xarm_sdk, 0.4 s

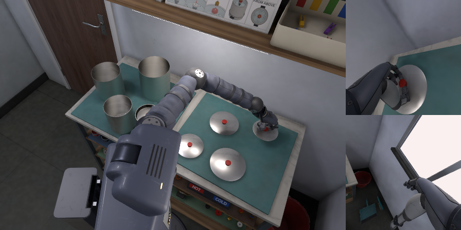R 487 -235 435, 0 0 -100, 100 0 0, 96, tips 15 -12 123, 21 106 124, 4 106 125, -13 107 122, -28 104 102. L 630 450 72, 0 0 -100, -100 -3 0, 8, tips 18 -30 106, 18 -62 108, 7 -45 63, -10 -42 57, -22 -41 52. Base. Camera 131 -216 1113, 2 59 -80, 100 -2 1
right.set_servo_cartesian([487.3, -235.0, 434.9, -179.9, 0.0, 90.0])
right.set_gripper_position(850)
right.move_thumb(14.9, -12.0, 123.1)
right.move_index(21.1, 105.6, 124.2)
right.move_middle(3.9, 106.3, 125.3)
right.move_ring(-12.5, 106.7, 121.6)
right.move_little(-28.2, 104.4, 102.2)
left.set_servo_cartesian([630.2, 450.3, 72.1, -179.9, -0.2, -88.5])
left.set_gripper_position(73)
left.move_thumb(17.8, -30.1, 106.5)
left.move_index(18.3, -62.3, 108.0)
left.move_middle(6.6, -44.5, 63.4)
left.move_ring(-10.3, -41.7, 56.5)
left.move_little(-21.6, -41.0, 51.7)
base.move(0.0, 0.0, 0.0)

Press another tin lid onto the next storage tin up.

right.set_servo_cartesian([486.7, -235.0, 435.2, -180.0, 0.0, 90.0])
left.set_servo_cartesian([629.7, 450.9, 72.8, -179.9, -0.2, -88.5])
left.set_gripper_position(0)
left.move_thumb(18.4, -39.2, 102.7)
left.move_index(20.0, -51.5, 102.9)
left.move_middle(6.6, -44.6, 63.2)
left.move_ring(-10.5, -41.9, 56.0)
left.move_little(-21.5, -41.9, 50.9)
base.move(-12.0, -0.3, 3.2)
